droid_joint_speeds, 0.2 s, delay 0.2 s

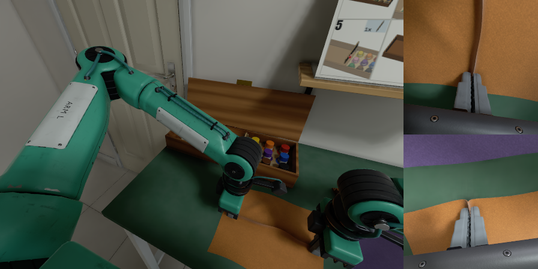R joints 114 44 -114 137 -83 73 2, 379 -162 16, 0 0 -100, -100 6 0, 2. L joints 112 24 -110 128 100 -69 4, 390 47 16, 0 -1 -100, -100 7 0, 2. Torso joints 455. Base. Head 22 36. Camera 135 32 462, 75 30 -59, 38 -93 0

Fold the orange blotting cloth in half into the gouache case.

[0.31, 0.02, 0.18, -0.08, 0.46, 0.16, -0.14, 0.98, 0.21, 0.09, 0.22, -0.07, 0.37, -0.21, -0.16, 0.99, 0.004, 0.000, 0.000, 0.00, 0.00, 0.00]
